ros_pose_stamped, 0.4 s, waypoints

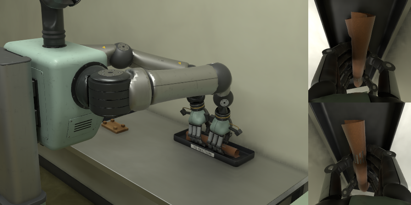R 711 -134 27, 18 10 -98, -98 0 -18, 19, tips 0 -20 145, 23 17 146, 0 18 147, -23 21 148. L 710 -40 30, 20 -10 -98, 98 0 20, 24, tips 0 20 145, 23 -19 147, 0 -21 147, -23 -22 147. Base. Camera -534 -1041 759, 65 68 -34, 73 -69 1
right_pose: {position: {x: 0.7107, y: -0.1338, z: 0.0271}, orientation: {x: -0.707, y: 0.699, z: -0.029, w: 0.102}}
right_gripper: {position: 0.0195}
right_thumb: {thumb_x: 0.0000, thumb_y: -0.0195, thumb_z: 0.1447}
right_index: {index_x: 0.0230, index_y: 0.0168, index_z: 0.1462}
right_middle: {middle_x: 0.0000, middle_y: 0.0177, middle_z: 0.1468}
right_ring: {ring_x: -0.0230, ring_y: 0.0208, ring_z: 0.1475}
left_pose: {position: {x: 0.7097, y: -0.0401, z: 0.0295}, orientation: {x: 0.707, y: 0.699, z: 0.035, w: 0.105}}
left_gripper: {position: 0.0237}
left_thumb: {thumb_x: 0.0000, thumb_y: 0.0204, thumb_z: 0.1446}
left_index: {index_x: 0.0230, index_y: -0.0195, index_z: 0.1466}
left_middle: {middle_x: 0.0000, middle_y: -0.0210, middle_z: 0.1468}
left_ring: {ring_x: -0.0230, ring_y: -0.0218, ring_z: 0.1469}
base: {forward: 0.0000, left: 0.0000, turn_left: 0.000}

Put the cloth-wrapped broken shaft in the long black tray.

right_pose: {position: {x: 0.7171, y: -0.1348, z: 0.0284}, orientation: {x: -0.706, y: 0.700, z: -0.029, w: 0.102}}
right_gripper: {position: 0.0397}
right_thumb: {thumb_x: 0.0000, thumb_y: -0.0306, thumb_z: 0.1447}
right_index: {index_x: 0.0230, index_y: 0.0288, index_z: 0.1462}
right_middle: {middle_x: 0.0000, middle_y: 0.0286, middle_z: 0.1468}
right_ring: {ring_x: -0.0230, ring_y: 0.0286, ring_z: 0.1464}
left_pose: {position: {x: 0.7168, y: -0.0405, z: 0.0309}, orientation: {x: 0.707, y: 0.698, z: 0.034, w: 0.106}}
left_gripper: {position: 0.0392}
left_thumb: {thumb_x: 0.0000, thumb_y: 0.0303, thumb_z: 0.1447}
left_index: {index_x: 0.0230, index_y: -0.0285, index_z: 0.1466}
left_middle: {middle_x: 0.0000, middle_y: -0.0289, middle_z: 0.1468}
left_ring: {ring_x: -0.0230, ring_y: -0.0287, ring_z: 0.1465}
base: {forward: 0.0000, left: -0.0001, turn_left: 0.000}
